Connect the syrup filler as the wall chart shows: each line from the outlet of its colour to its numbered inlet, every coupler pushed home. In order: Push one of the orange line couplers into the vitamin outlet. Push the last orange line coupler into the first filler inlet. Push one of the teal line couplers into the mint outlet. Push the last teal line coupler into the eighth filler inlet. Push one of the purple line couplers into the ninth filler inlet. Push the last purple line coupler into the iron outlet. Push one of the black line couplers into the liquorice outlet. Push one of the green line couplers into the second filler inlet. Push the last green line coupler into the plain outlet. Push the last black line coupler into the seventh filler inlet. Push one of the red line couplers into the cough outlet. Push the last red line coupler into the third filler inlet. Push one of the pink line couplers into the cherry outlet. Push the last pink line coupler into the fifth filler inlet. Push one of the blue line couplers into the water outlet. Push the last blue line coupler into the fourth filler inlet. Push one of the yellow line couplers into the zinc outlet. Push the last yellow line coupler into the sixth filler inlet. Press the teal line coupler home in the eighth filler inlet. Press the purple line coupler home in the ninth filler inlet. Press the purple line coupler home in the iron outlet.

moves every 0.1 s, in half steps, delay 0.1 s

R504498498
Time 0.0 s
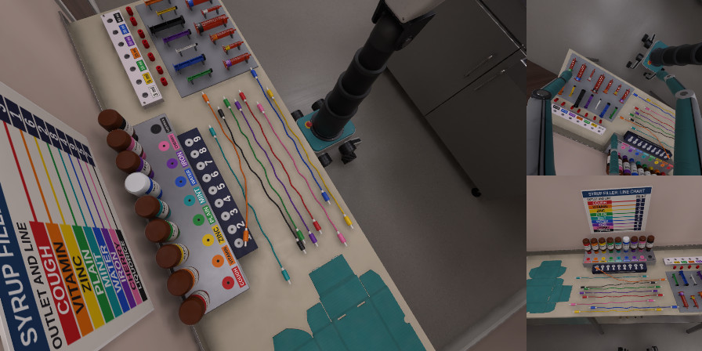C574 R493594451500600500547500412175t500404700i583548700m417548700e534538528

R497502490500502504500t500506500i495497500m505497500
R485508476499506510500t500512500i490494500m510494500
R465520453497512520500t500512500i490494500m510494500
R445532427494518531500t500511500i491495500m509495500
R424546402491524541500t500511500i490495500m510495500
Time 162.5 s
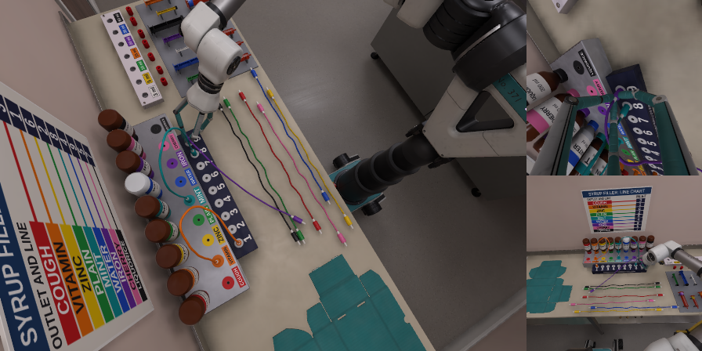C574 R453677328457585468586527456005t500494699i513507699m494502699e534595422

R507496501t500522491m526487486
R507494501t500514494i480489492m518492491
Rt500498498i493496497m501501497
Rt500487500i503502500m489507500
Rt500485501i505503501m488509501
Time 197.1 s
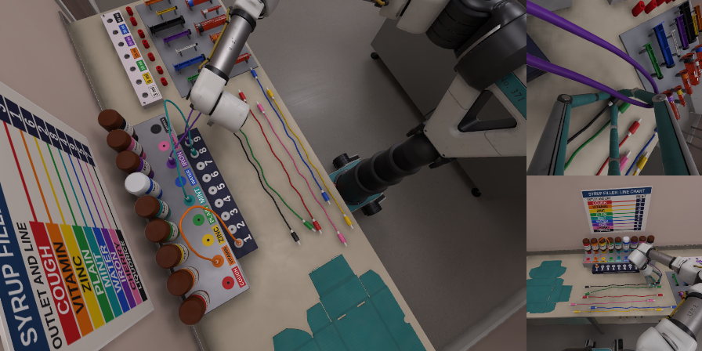C574 R474691364480582553559467574019t500485699i514504699m485508700e522600402

Rt500504500i499504501m505498500
Rt500504500m500500499
Rt500503499i494501499m505497498
Rt500507497i488497496m511493496
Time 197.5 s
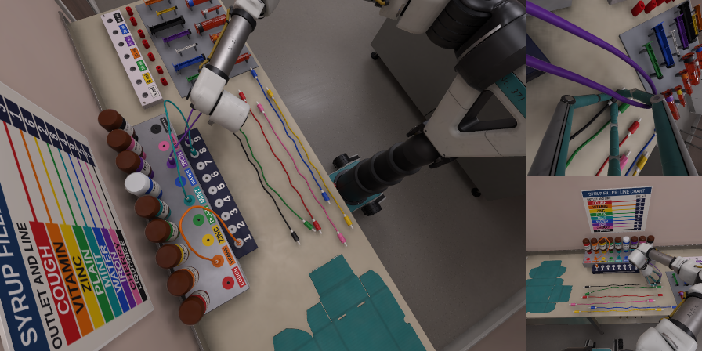C574 R474691364480582553559467574015t500488700i513504700m487508700e522600402

hold
R506498503
R505492502
R507484501
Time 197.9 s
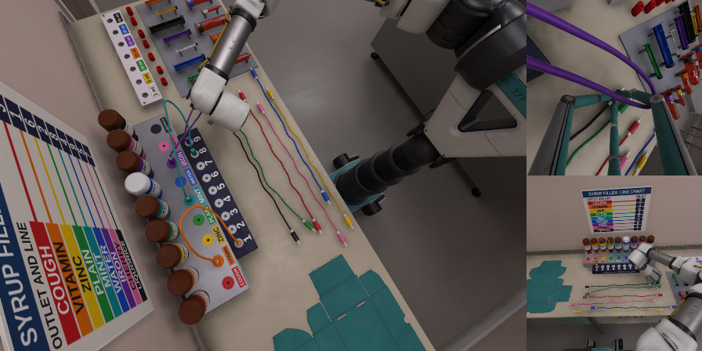C574 R474691364480582553559467574011t500489699i510502698m488507700e522600402

R508474498
R509462495
R509454491t500505499i494500499m505497498
R509456491t500497502i502505503m497502502
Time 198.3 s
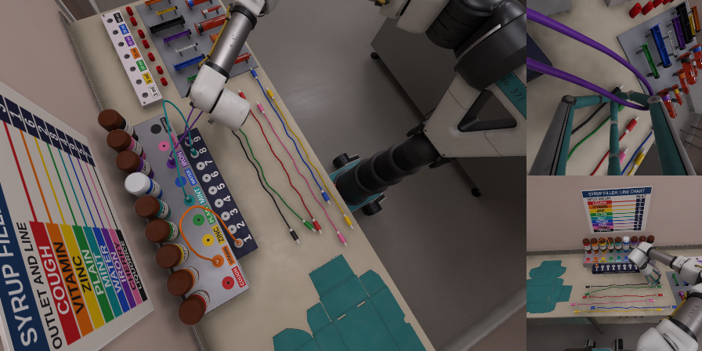C574 R475688364480582553559467574000t500492698i506500697m495503697e522599403

R507462492t500501502i499503503m500500503
R506474494t500502501i498502502m501500502
Rt500505500i495500500m503498500
R504492500t500506500i494499500m505497500
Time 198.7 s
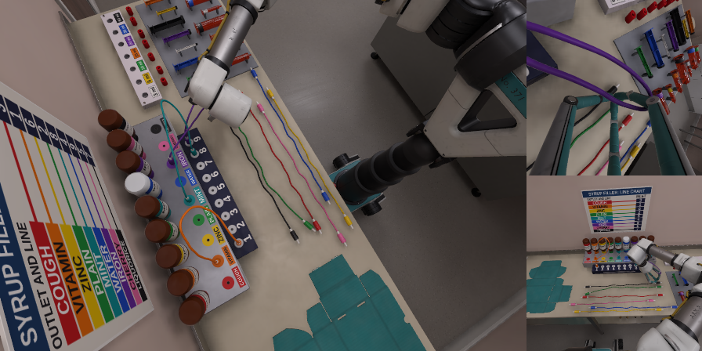C574 R475682362480582553559467574001t500492700i506501700m495503700e522597403

Rt500506500i493498500
R503496501500500500500t500507499i493498499m506497499
R504498498t500499498i501503497m498501498
R505498493t500493498i507506497m493504498
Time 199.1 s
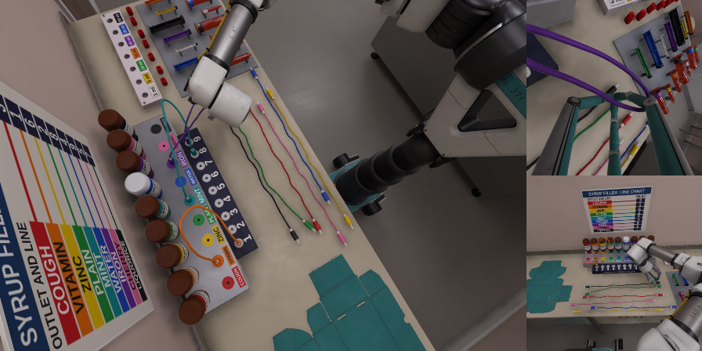C574 R475682362480582553559467574000t500494701i505501702m495503701e522596403

R509500488t500488499i513510497m489506499
R512502480t500486500i517513498m487507500
R514502476i515512499
R515504474i510509500m496502500
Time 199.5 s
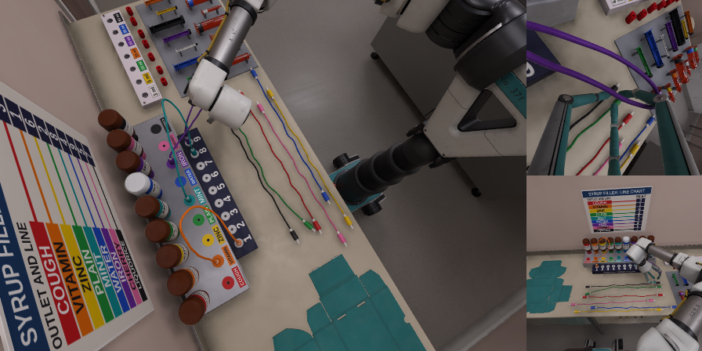C574 R476682360480582553559467574029t500480700i520510697m483510700e521597401

R513502477
R511502483i500503501
Ri498502501
Ri496500501
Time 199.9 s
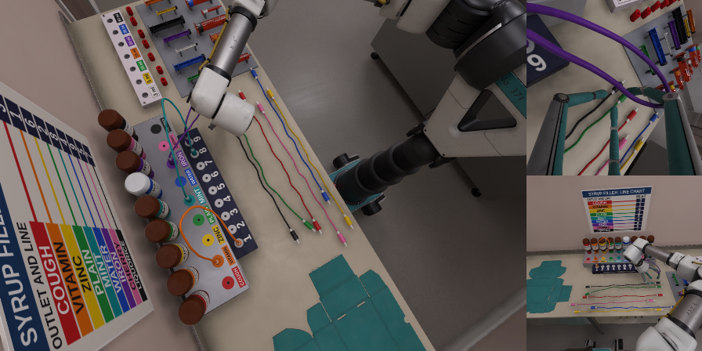C574 R477683357480582553559467574038t500478700i526516698m481511700e521598399

Ri496499501
Ri496498501
Ri496498501
Ri497498501
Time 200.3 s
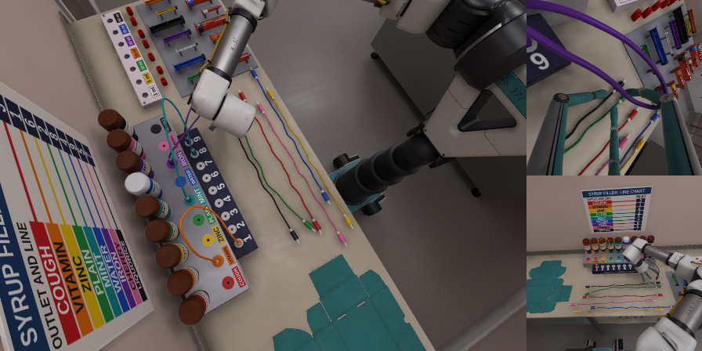C574 R478683357480582553559467574035t500478700i522514699m481511700e520598399

Ri497498501
Ri498499500
hold
R501494497497500504500
R498492492489498508500
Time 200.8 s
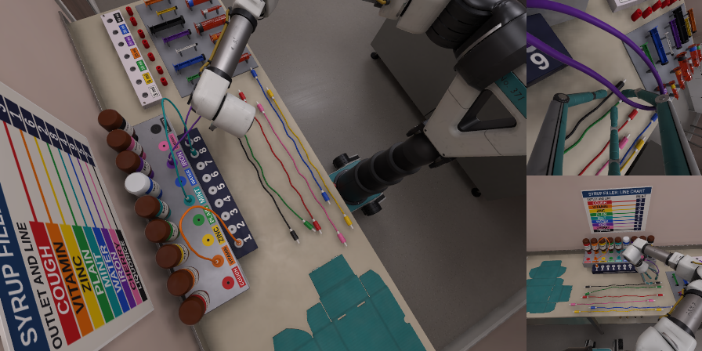C574 R478683357480582553559467574031t500478700i518511700m481511700e520598399

R494484485477498517500
R491472480460496526500i501501500
R490456478447496536500
R493438479435494544500
